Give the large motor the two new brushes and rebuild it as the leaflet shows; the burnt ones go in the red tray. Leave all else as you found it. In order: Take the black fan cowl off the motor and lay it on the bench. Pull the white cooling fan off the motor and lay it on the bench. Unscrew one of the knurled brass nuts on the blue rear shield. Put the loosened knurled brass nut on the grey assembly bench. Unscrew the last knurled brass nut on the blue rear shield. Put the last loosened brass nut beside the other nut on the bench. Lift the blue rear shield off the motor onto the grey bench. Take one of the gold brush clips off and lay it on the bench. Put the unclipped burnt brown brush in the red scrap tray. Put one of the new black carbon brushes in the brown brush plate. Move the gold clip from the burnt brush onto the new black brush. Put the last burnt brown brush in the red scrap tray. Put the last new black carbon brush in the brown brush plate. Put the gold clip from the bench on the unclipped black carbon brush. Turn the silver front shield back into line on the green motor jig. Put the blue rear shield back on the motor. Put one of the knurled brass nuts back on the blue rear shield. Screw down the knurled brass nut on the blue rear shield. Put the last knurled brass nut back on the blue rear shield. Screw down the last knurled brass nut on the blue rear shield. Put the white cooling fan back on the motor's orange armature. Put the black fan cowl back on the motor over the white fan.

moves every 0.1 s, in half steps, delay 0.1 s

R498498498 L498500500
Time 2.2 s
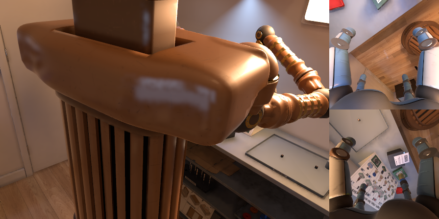C528 R614625550500600500420500560196t500390679i609500679m500609679r391500679e646596460 L508629594500600500580500440195t500610679i610500679m500390679r390500679e557601513

R496496500 L496496500
R496486500e498488504 L496486498e500488502
R496474500e498476504 L498474498e500476502
R498462498e498466504 L498464498e498468502
R498454498e498460504 L496456500e498460504
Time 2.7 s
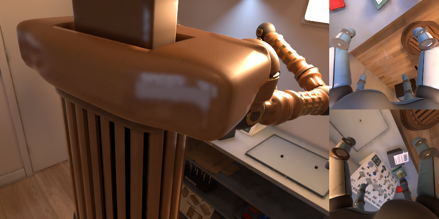C528 R614621550500600500420500560196t500390679i609500679m500609679r391500679e646593461 L508625594500600500580500440195t500610679i610500679m500390679r390500679e557598513

R496446500e497452506 L496446500e499452506
R496454500e497458506 L496454500e500458504
R496460498e498464504 L498462500e498464502
R498460498e498462502 L498462500e498464502
R498456500e498456504 L498456498e498458502
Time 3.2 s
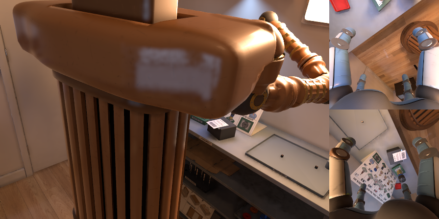C528 R614608550500600500420500560196t500390679i609500679m500609679r391500679e646582461 L508612594500600500580500440195t500610679i610500679m500390679r390500679e557587513

R496454500e498456504 L496454498e500456502
R496456498e498458504 L496456498e500458502
R498460498e498460502 L496460500e498462502
R498458500e498458504 L498458500e498460502
R496454500e498456504 L498456500e498458502
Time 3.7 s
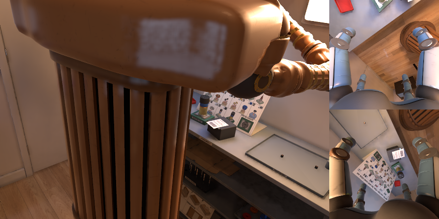C528 R614597550500600500420500560196t500390679i609500679m500609679r391500679e646570461 L508601594500600500580500440195t500610679i610500679m500390679r390500679e557575513

R496454498e498456504 L498456498e500458502
R496458498e498460504 L496460498e500462502
R496460498e498462504 L496460498e498464504
R498458500e498460504 L496458500e498460504
R498460500e498460502 L496462500e498460502
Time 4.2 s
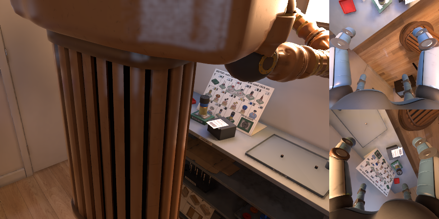C528 R614585550500600500420500560196t500390679i609500679m500609679r391500679e646559461 L508589594500600500580500440195t500610679i610500679m500390679r390500679e557564513

R496470500e498466502 L498472500e498466500
R496484498e498480502 L498482498
hold
L496498500
R498496500
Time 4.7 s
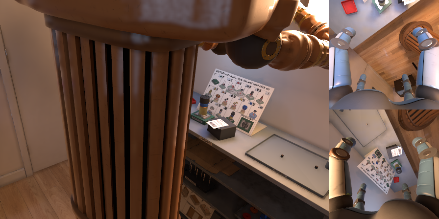C528 R614581550500600500420500560196t500390679i609500679m500609679r391500679e646552460 L508584594500600500580500440195t500610679i610500679m500390679r390500679e557556513

hold
hold
R491502491500506500500t500504500i496500500m500496500r504500500e502498496 L478504498500496500500t500495500i495500500m500505500r505500500e501482506
R485510483500512500500t500510500i490500500m500490500r510500500e507496489 L456514498500492500500t500490500i490500500m500510500r510500500e503466510
R484514479500516498500t500511500i489500500m500489500r511500500e511488483 L432526500500486498500t500489500i488500500m500512500r512500500e502446518
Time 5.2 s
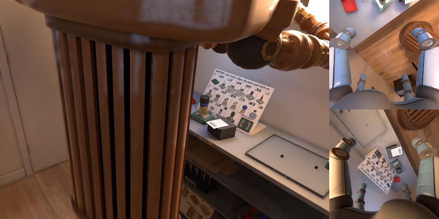C528 R613581549500600500422500562194t500393679i606500679m500606679r394500679e646551460 L505585594500600500581500442193t500606679i606500679m500394679r394500679e558555513

R484514479500518500500t500509500i489500500m500489500r511500500e514480481 L411532502500482500500t500491500i489500500m500511500r511500500e500424528
R482514478500518500500t500506500i489500500m500489500r511500500e514478479 L400536501500480500500t500494500i489500500m500511500r511500500e492420542
R482514478500518500500t500505500i489500500m500489500r511500500e514472479 L398540501502480502500t500495500i489500500m500511500r511500500e482460551
R482514478500518500500t500506500i489500500m500489500r511500500e514470481 L395540503502480502500t500494500i489500500m500511500r511500500e471504560
R484514479500518502500t500507500i489500500m500489500r511500500e512470481 L395540503502480502500t500493500i489500500m500511500r511500500e464524567
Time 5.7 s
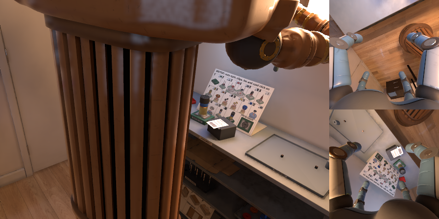C528 R609586543501600500433501575161t500407679i588500679m500588679r412500679e650546454 L481595595501600500590499457161t500593679i588500679m500412679r412500679e556538523

R484516479500516502500t500508500i489500500m500489500r511500500e512468481 L395540503500480502500t500492500i489500500m500511500r511500500e458526571
R484514477500516502500t500508500i489500500m500489500r511500500e510468483 L398540501500480502500t500492500i488500500m500512500r511500500
R482514476500518502500t500509500i489500500m500489500r511500500e507468487 L396538501500480502500t500491500i488500500m500512500r512500500
R484514477500518500500t500509500i489500500m500489500r511500500 L398540499502480500500t500491500i488500500m500512500r512500500
R484516477500518500500t500509500i488500500m500488500r512500500 L398544495502478500500t500491500i488500500m500512500r512500500
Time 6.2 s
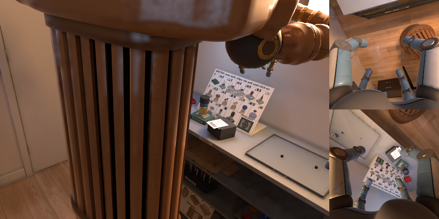C528 R605591538501600500447500585131t500420679i571500679m500571679r429500679e654536448 L453607596501600499597499475130t500579679i570500679m500430679r430500679e543543543

R484514477500516502500t500509500i488500500m500488500r512500500 L400542493502478502500t500491500i488500500m500512500r512500500
R484516477500516502500t500510500i488500500m500488500r512500500e503510492 L403546488500478502500t500490500i488500500m500512500r512500500
R484516477500518502500t500511500i487500500m500487500r513500500 L405548482500478500500t500488500i488500500m500512500r512500500
R484516477498518500500t500512500i494500500m500494500r506500500 L408552476502478500500t500488500i487500500m500513500r513500500
R484516477498518500500t500512500i494500500m500494500r506500500 L410554470502478502500t500488500i487500500m500513500r513500500e440530539
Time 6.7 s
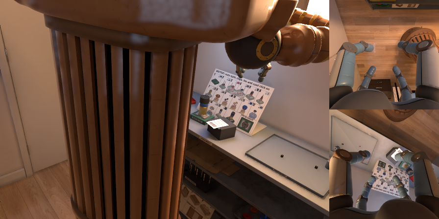C528 R601596532500600500462500593097t500437679i553500679m500553679r447500679e655539444 L426620594501600500600499496095t500563679i552500679m500448679r448500679e525552560

R486516477500518500500t500513500 L415556467502476502500t500487500i487500500m500513500r513500500
R486516477500516500500t500506498i488500497m500488497r512500497 L419558461502476502500t500487500i487500500m500513500r513500500
R486516475500516500500t500502500i499500500m500499500r501500500 L424560453500476502500t500487500i487500500m500513500r513500500
R486516475500518502500t500502500i502500500m500502500r498500500 L430562448500476500500t500487499i487500499m500513499r513500499e442554515
R486516477500518502500 L437564442502478500500t500487499i493500499m500507499r507500499e449558508
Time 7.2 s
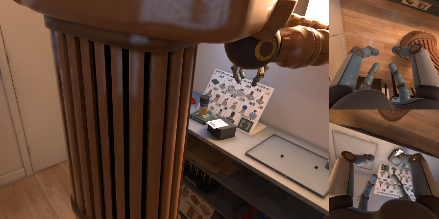C528 R597600526501600500478500598077t500449679i545500678m500545678r455500678e656542442 L403637584501600500598499519054t500542679i532500680m500468680r468500680e507561571

R486516477500518500500 L441566437502478502500t500488500i495500500m500505500r505500500e453550504
R484516477500518500500 L446566431500478502500t500492500i499500500m500501500r501500500
R484516477500518500500 L452564430500478502500t500496498i488500496m500512496r512500496
R486516475500516500500 L458566426500478502500t500498500i499500500m500501500r502500500
R486516475500516500500e501510494 L462566423500478500500t500497499i496500498m500504498r504500498
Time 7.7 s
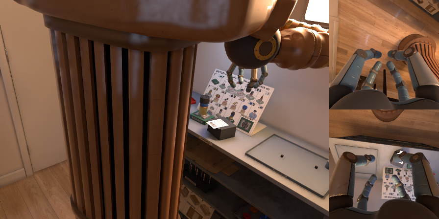C528 R592605520501600500496500600078t500451679i549500679m500549679r451500679e656546439 L388655567501600500592500539029t500527678i521500677m500479677r479500677e492575573

R486516477500518502500e501508494 L469566419502480500500t500489495i488500493m500512493r512500493
R486516477500518502500 L473564417502480502500t500498501i503500501m500497501r497500501
R486516475500518500500 L475564416500480502500t500499500i497500499m500503499r503500499e463538491
R486516475500518500500 L475564418500480500500t500505504i509500505m500491505r491500505e459538490
R486516477498518500500 L477564418500482500500t500502502e457540486
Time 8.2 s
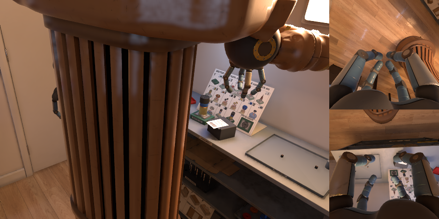C528 R588610515500600500513500599078t500451679i549500679m500549679r451500679e657549437 L380674545501600500582499557021t500523677i518500676m500482676r482500676e479587572

R486516477498516500500 L477566416500482502500t500502501e457540484
R486516477500516500500 L475566416500480502500
R486516475500518500500 L477564416500480500500i501500500
R486516475500518500500 L477564416500480500500m500499500r499500500
R486516475500518500500 L475564418500480502500
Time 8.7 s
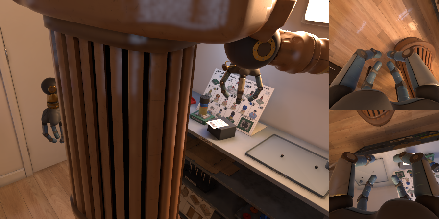C528 R584615509500600499530500595078t500451679i549500679m500549679r451500679e657553435 L373693522501600500571499571029t500525679i524500679m500476679r476500679e464599567

R486516477500518500500 L477564418500480502500
R486516477500518500500 L477564418500482502500
R486516477500516502500 L477566416500482502500e445538463
R486516477500516502500 L477564416500480502500
R488516477500516500500 L477562420500480502500
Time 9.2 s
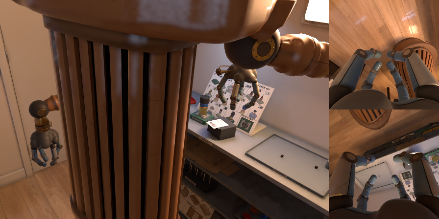C528 R580619503500600500545500589078t500451679i549500679m500549679r451500679e656558433 L366712500500600500556500583030t500525679i524500679m500475679r475500679e448611558

R490512481500514500500 L478558426500484500500
R495506490 L483544442500488500500
R499502494500502500500 L491528461500490502500
L496514480
hold
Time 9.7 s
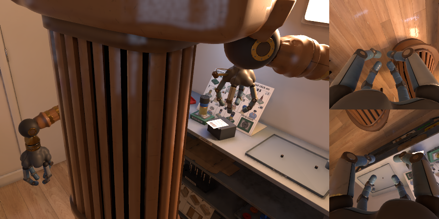C528 R578622500500600500553500585078t500451679i549500679m500549679r451500679e656561431 L361724485501600500545500589030t500525679i524500679m500475679r475500679e436619547

hold
hold
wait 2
R500498496
R501498494 L500498498
hold
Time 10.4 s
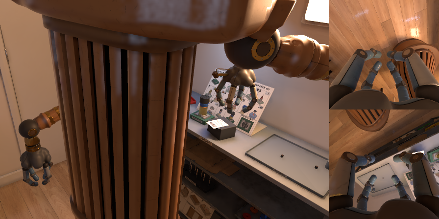C528 R578622500500600500553500585078t500452679i549500679m500549679r451500679e656561432 L361724484500600500545500589030t500525679i524500679m500475679r475500679e436620547

hold
hold
B501502500
B504506498
B508513496
L498500500 B512521494
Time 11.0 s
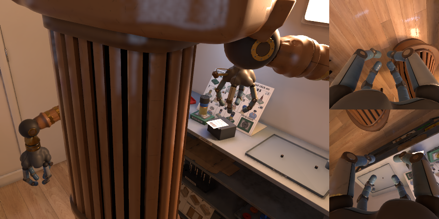C528 R578622500500600500553500585078t500451679i549500679m500549679r451500679e655561432 L361724485500600500545500589030t500525679i524500679m500475679r475500679e436620548

B516527493
B520533491
B524539489
B527544488
B530549487
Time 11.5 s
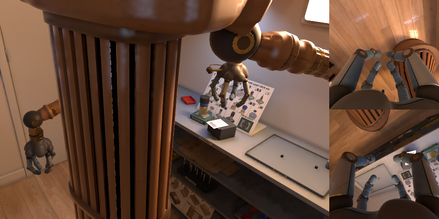C528 R574622515500600500555500583078t500451679i549500679m500549679r451500679e649561444 L356724507500600500548500588030t500525679i524500679m500475679r475500679e433620567

B532552485
B534555484
B535558484
B536560484
B536560484
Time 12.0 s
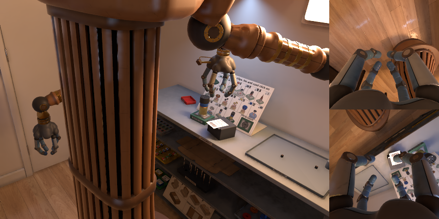C528 R566622542500600500560500580078t500451679i549500679m500549679r451500679e637561467 L348724546500600500553500585030t500525679i524500679m500475679r475500679e429620602

B536559484
B536558483
B535557484
B533554485
B531551486
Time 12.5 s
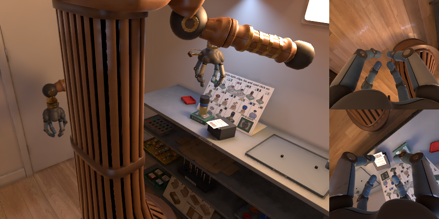C528 R560622573500600500565500576078t500451679i549500679m500549679r451500679e626561493 L343724590500600500558500581030t500525679i524500679m500475679r475500679e426620641

B528547487
B525542488
B522536490
B519530492
B515524493
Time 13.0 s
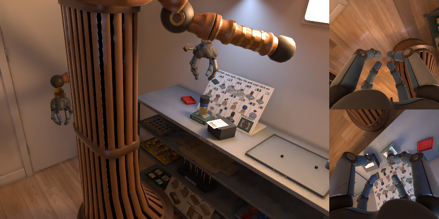C528 R556622596500600499568501573078t500452679i549500679m500549679r451500679e619561513 L340724624500600500562500579030t500525679i524500679m500475679r475500679e426620670

B511518495
B506511497
hold
hold
hold
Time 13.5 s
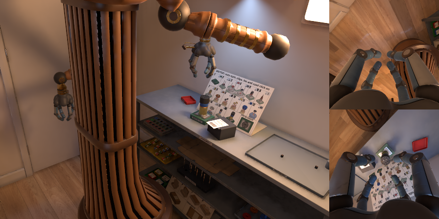C528 R555622604500600499570501572078t500452679i549500679m500549679r451500679e616561520 L340724636500600500563500578030t500525679i524500679m500475679r475500679e426620680

hold
hold
hold
hold
hold
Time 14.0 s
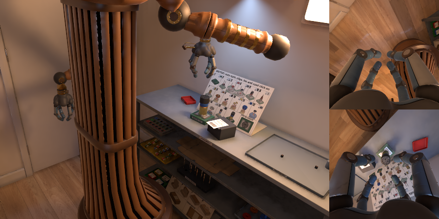C528 R556622604500600500570501572078t500452679i549500679m500549679r451500679e616561520 L340724635500600500563500578030t500525679i524500679m500475679r475500679e426620680

hold
hold
R502508498500508500500
R506518499500516500500
R510528499500524500500
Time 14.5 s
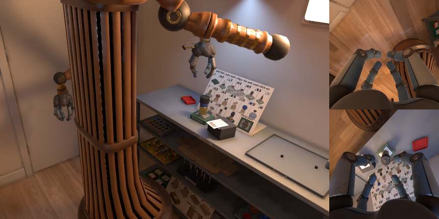C528 R556622604500600500571500570078t500452679i549500679m500549679r451500679e616562520 L340724635500600500563500578030t500525679i524500679m500475679r475500679e426620680

R514536501502530500500
R516540501502534500500
R518542500500538498500
R518544500500538498500
R516544501502536500500e489528485
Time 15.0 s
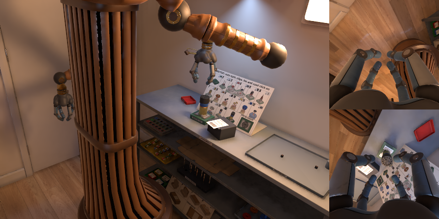C528 R560633605500600500589500546078t500452679i549500679m500549679r451500679e614570517 L340724635500600500563500578030t500525679i524500679m500475679r475500679e426620680

R516542501502536500500
R516542499500538498500
R516540499500536498500
R514538501502532500500
R510530501502526500500
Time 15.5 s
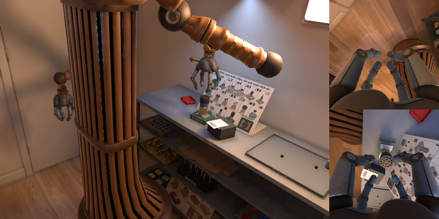C528 R564645606500600499599500512078t500452679i549500679m500549679r451500679e610580513 L340724635500600500563500578030t500525679i524500679m500475679r475500679e426620680

R506520499500518500500
R504508498500508498500
hold
hold
hold
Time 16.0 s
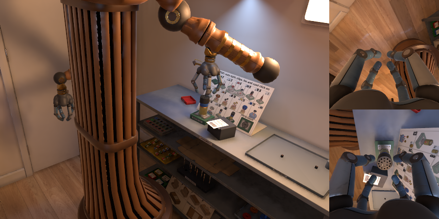C528 R566650606500600500600500498078t500452679i549500679m500549679r451500679e608584511 L340724635500600500563500578030t500525679i524500679m500475679r475500679e426620680

hold
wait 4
R500516498
R500532498e496508496
R500542496
R502544496
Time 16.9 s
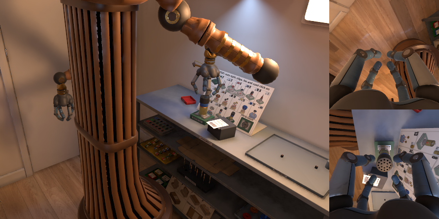C528 R566653606500600500600500498078t500452679i549500679m500549679r451500679e608585511 L340724635500600500563500578030t500525679i524500679m500475679r475500679e426620680

R500536498
R498522498
R498510498
R500502498
hold
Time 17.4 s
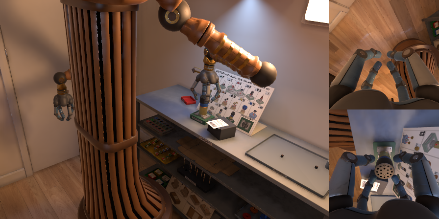C528 R566662606500600500600500498078t500452679i549500679m500549679r451500679e606589510 L340724635500600500563500578030t500525679i524500679m500475679r475500679e426620680

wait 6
Rt500502500i498500500m500498500r502500500
Rt500505500i495500500m500495500r505500500
hold
Rt500505500i495500500m500495500r505500500
Rt500505500i495500500m500495500r505500500
Rt500505500i495500500m500495500r505500500
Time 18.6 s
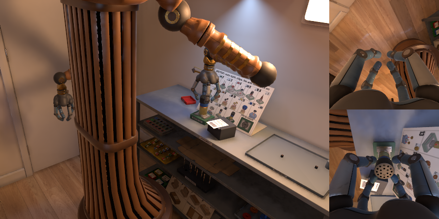C528 R566662606500600500600500498066t500458679i543500679m500543679r457500679e606588510 L340724635500600500563500578030t500525679i524500679m500475679r475500679e426620680

Rt500505500i495500500m500495500r505500500
Rt500505500i495500500m500495500r505500500
Rt500500501i495500500m500495500r505500500
Rt500499500i500500499m500499500r505500500
Rt500505498i495500498m500495498r505500498
Rt500513494i484500493m500484493r515500493
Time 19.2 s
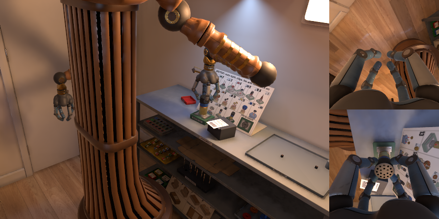C528 R566661606500600500600500498056t500462679i538500679m500537679r463500679e606588510 L340724635500600500563500578030t500525679i524500679m500475679r475500679e426620680

Rt500520491i473500487m500474487r525500487
Rt500521490i470500485m500471485r528500485
Rt500520491i471500486m500472486r527500486
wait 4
R500496500
hold
hold
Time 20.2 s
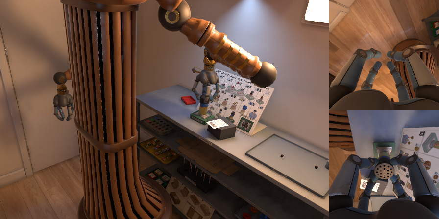C528 R566662606500600500600500498052t500465678i536500678m500536678r465500678e606589510 L340724635500600500563500578030t500525679i524500679m500475679r475500679e426620680

hold
R500486498
R500474498
R498456498e512480505
R496446502e513476513
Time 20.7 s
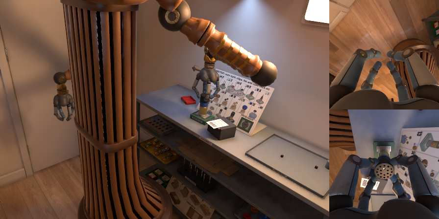C528 R567658606500600500600500498052t500465678i536500678m500536678r465500678e606588510 L340724635500600500563500578030t500525679i524500679m500475679r475500679e426620680

R489450517500502500500e509482531
R479464536500506500500r527501487e503494554
R463486561500508500500e495508582
R453506582500510500500e483518601
R448524590e475522606
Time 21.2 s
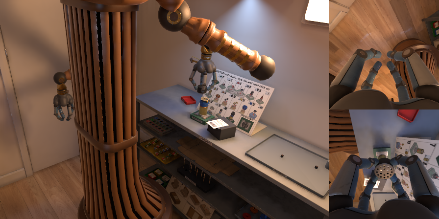C528 R561649617500600500600500494052t500465678i536500678m500536678r465500678e608585522 L340724635500600500563500578030t500525679i524500679m500475679r475500679e426620680

R448536588e469520600
R448540586502500500500e464520593
R449540584e460518589
R449542584e456516589
R450540586e454512586
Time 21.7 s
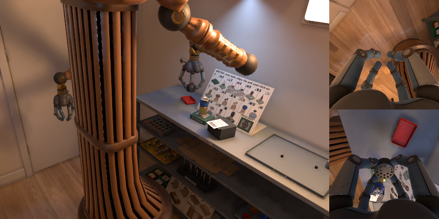C528 R547659642500600499600500492052t500465678i536500678m500536678r465500678e599590550 L340724635500600500563500578030t500525679i524500679m500475679r475500679e426620680

R452540586e451508584
R450540586e445508582
R450542586e441506581
R450542586e435502581
R450540588e431500578
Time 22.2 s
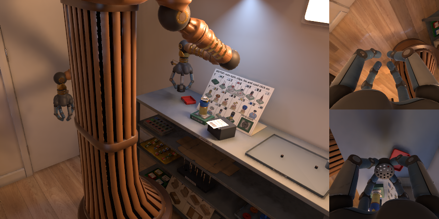C528 R533671667500600498600500492052t500465678i536500678m500536678r465500678e585592574 L340724635500600500563500578030t500525679i524500679m500475679r475500679e426620680

R453540584e425498576
R457542575e428498564
R467544561i471500486m501472486r527502487e433500552
R481554535e449512530
R495556514e467518509
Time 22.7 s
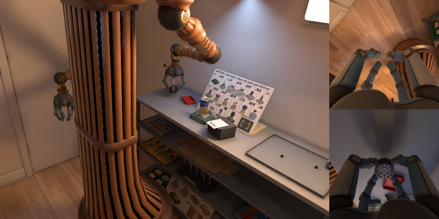C528 R522683688500600498600500492052t500465678i537500678m500536678r465500678e565591594 L340724635500600500563500578030t500525679i524500679m500475679r475500679e426620680

R502544500e482516500
R502526498
R500512496
Rt500515494i477500490m501478491r520501491
R502498498t500505498i492500497m500492497r507500497
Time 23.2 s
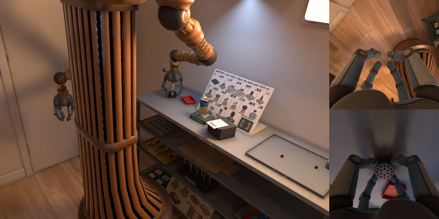C528 R521692689500600500600500492052t500465678i537500678m500536678r465500678e560595595 L340724635500600500563500578030t500525679i524500679m500475679r475500679e426620680

Rt500499500i501500500m500501500r499500500
Rt500499500r499500500
Rt500498500i501500500m500501500r499500500
Rt500498500i501500500m500502500r498500500
Rt500494500i505500500m500505500r494500500
Rt500490500i511500500m500510500r489500500
Ri508500500
